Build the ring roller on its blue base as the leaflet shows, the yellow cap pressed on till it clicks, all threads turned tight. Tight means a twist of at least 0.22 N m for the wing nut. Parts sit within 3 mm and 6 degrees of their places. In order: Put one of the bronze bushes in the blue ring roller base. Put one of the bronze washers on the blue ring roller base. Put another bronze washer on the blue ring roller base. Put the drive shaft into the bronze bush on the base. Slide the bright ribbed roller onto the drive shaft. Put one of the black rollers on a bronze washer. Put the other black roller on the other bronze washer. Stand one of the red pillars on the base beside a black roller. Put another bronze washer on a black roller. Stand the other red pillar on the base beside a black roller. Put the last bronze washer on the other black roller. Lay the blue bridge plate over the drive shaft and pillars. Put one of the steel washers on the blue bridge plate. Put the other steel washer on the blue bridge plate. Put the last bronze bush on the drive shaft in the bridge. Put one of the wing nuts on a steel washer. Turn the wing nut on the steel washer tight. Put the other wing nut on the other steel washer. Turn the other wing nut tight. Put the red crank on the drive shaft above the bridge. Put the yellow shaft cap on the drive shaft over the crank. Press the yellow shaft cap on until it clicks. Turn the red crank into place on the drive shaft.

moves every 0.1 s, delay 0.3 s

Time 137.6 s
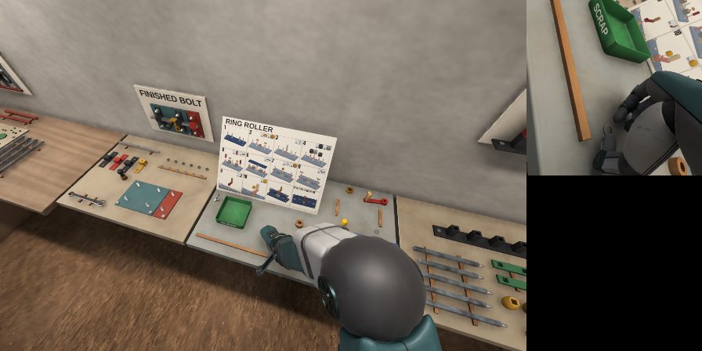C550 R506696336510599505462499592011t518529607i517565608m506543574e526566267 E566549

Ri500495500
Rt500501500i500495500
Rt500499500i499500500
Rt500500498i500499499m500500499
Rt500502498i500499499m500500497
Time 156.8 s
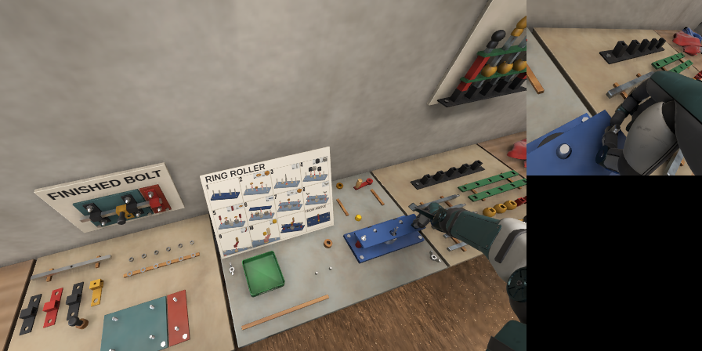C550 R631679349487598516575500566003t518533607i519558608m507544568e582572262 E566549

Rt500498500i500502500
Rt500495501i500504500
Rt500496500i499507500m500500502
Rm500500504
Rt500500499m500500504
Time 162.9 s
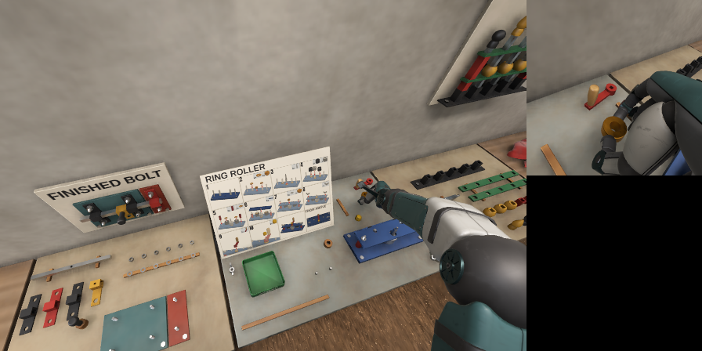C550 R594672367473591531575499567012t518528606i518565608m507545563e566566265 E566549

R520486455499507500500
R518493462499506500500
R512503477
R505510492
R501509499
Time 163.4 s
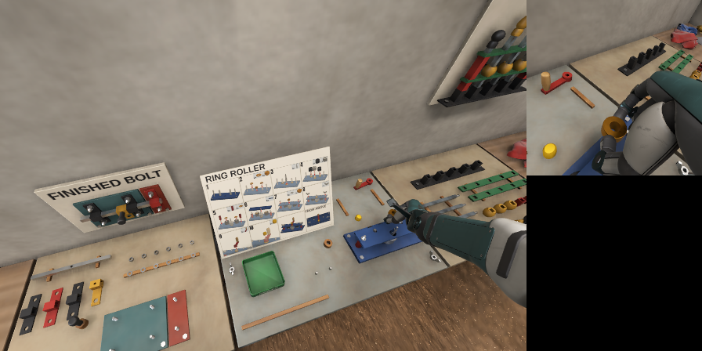C550 R604663343477591534582500557012t518528606i518565608m507545562e568553250 E566549

hold
hold
R501499500
R501500500
R501502499501500500500
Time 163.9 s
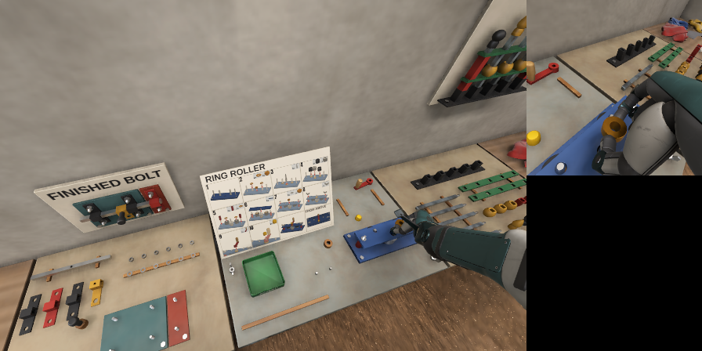C550 R606666339478592533583500556012t518528606i518565608m507545562e569553251 E566549

R501505498502500499500
R501508499
R500509500
R500511500
R500513500
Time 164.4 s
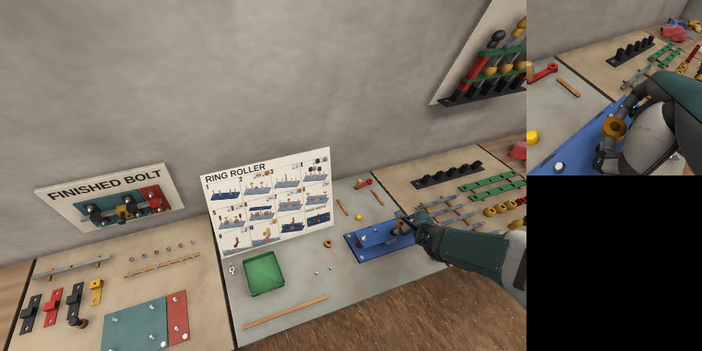C550 R607667338478591535583498556012t518528606i518565608m507545562e569554251 E566549

R501514500
R500513500
R500511500
R500509500
R501507500
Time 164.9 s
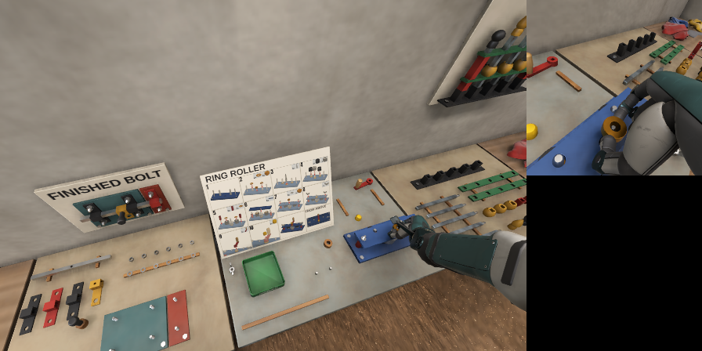C550 R607674338479591535583498556012t518528606i518565608m507545562e571558255 E566549

R501505499
R500504499
R500503500
R500502500
hold
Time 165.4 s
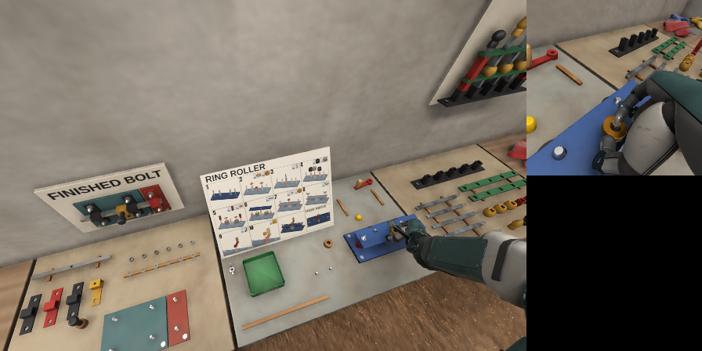C550 R607678338479591535583498556012t518528606i518565608m507545562e572560257 E566549

hold
hold
hold
R501500500t499502499i500496499
R501499501t500501500i500499500
Rt500498500i500502500
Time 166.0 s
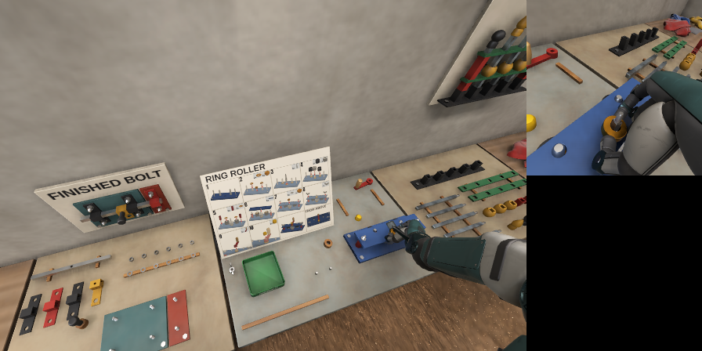C550 R607679338479591535583498556012t518528606i518565607m507545562e572560257 E566549

Rt500496500i500504499
Rt500495501i500504499
hold
Rt500498500m500500501
Rt499500499m500499505
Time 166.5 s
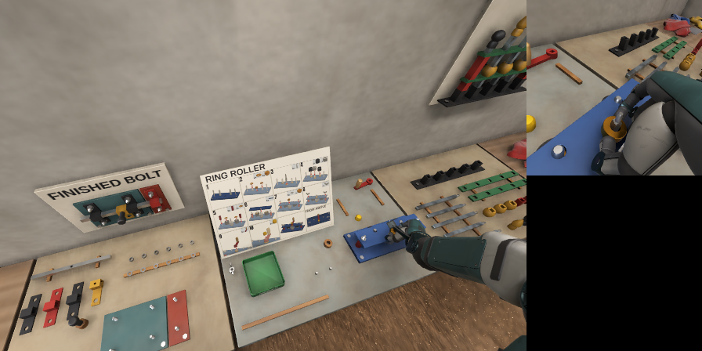C550 R607678339479591535583498556016t518525606i518568607m507545562e572560257 E566549

Ri499501501m500498507
R500499499m500498508
R499499499t500505500i500496501m499500508
R499499499
Ri501495500
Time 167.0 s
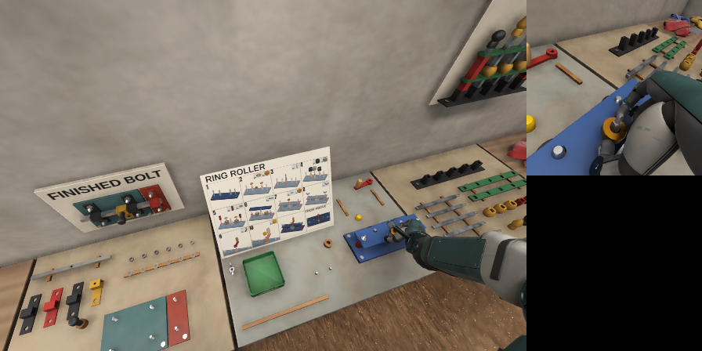C550 R607678339479591535583498556019t517523606i517570607m507543568e572560257 E566549

Rt500503500i501495500
Rt500498499i500498499
Rt500500499i500497498m500500498
Rt500503498i500496497m501500497
Rt501505498i501496498
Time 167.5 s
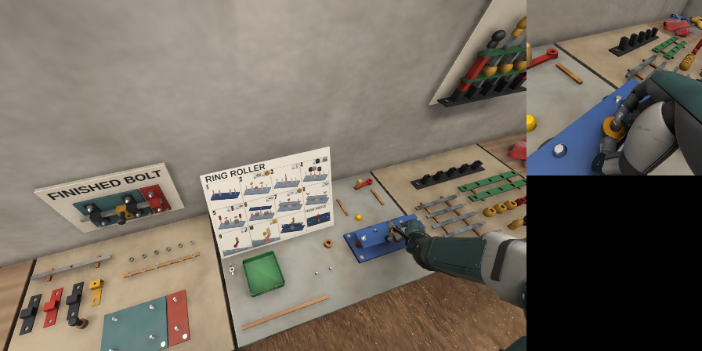C550 R607678338479591535583498556013t517526607i518566608m506543574e572560257 E566549

Rt501506498i501495498m500500497
Ri501494499m500500497
Rt500505499m500500497
Ri501494498m500500497
Rm500500497
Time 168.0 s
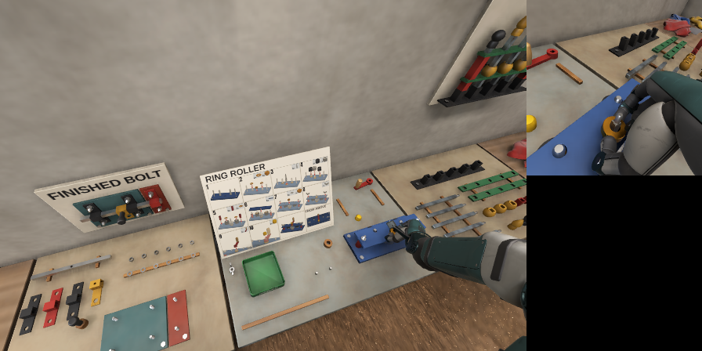C550 R607678338479591535583498556012t518527606i518565607m506543570e572560257 E566549

R500500500499499500500
R500498500496496498500m500500497
R500496500494494497500
R500497500495495498500
R501499500498498499500m500501498
